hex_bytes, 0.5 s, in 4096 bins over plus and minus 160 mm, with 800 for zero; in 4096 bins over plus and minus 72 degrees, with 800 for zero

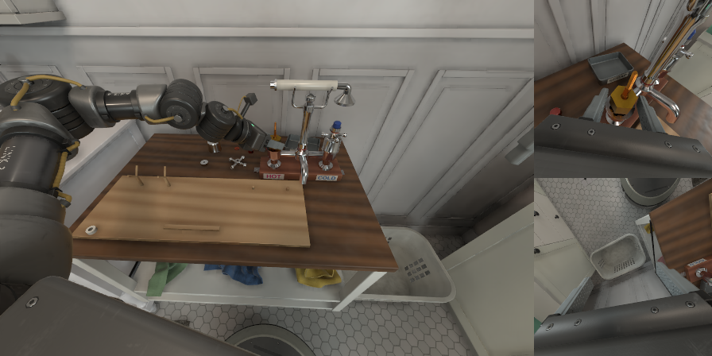R 462 184 225, 0 100 0, -96 0 28, 110. L 23 330 506, 70 55 46, 55 0 -83, 51. Base. Head 16 44. Camera 456, 0 70 72, 100 0 0

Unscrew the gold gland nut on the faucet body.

8008008008008008000007FE7E8810364803AF089D800800800800800
